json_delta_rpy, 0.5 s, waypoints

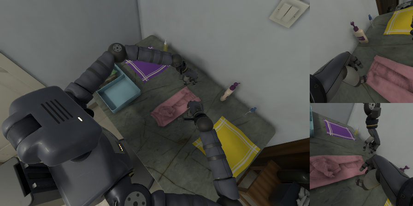R 542 -77 110, 6 22 -97, 71 67 20, 14, tips 15 26 124, 15 67 125, 6 43 75, -10 40 66, -22 39 59. L 688 47 101, -5 -9 -99, -79 61 -2, 14, tips 15 -26 124, 16 -67 125, 6 -43 75, -10 -40 67, -22 -40 59. Base. Camera 189 -203 876, 27 34 -90, 76 -65 -2

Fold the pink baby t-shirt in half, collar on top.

{"right": {"position": {"x": 105.9, "y": 1.9, "z": -8.7}, "rotation": {"roll": 1.9, "pitch": 11.8, "yaw": -25.5}, "thumb": {"thumb_x": 0.1, "thumb_y": -0.2, "thumb_z": 0.0}, "index": {"index_x": -0.2, "index_y": 0.2, "index_z": 0.0}, "middle": {"middle_x": 0.0, "middle_y": 0.0, "middle_z": 0.1}, "ring": {"ring_x": 0.0, "ring_y": 0.0, "ring_z": 0.1}, "little": {"little_x": 0.2, "little_y": 0.0, "little_z": -0.3}}, "left": {"position": {"x": 13.3, "y": 15.9, "z": -7.2}, "rotation": {"roll": -7.7, "pitch": 6.8, "yaw": 19.1}, "thumb": {"thumb_x": 0.1, "thumb_y": 0.4, "thumb_z": 0.1}, "index": {"index_x": -0.1, "index_y": -0.4, "index_z": 0.0}, "middle": {"middle_x": 0.0, "middle_y": 0.0, "middle_z": 0.1}, "ring": {"ring_x": 0.0, "ring_y": 0.0, "ring_z": 0.2}, "little": {"little_x": 0.2, "little_y": 0.0, "little_z": 0.0}}, "base": {"forward": 0.2, "left": 0.0, "turn_left": 0.0}}
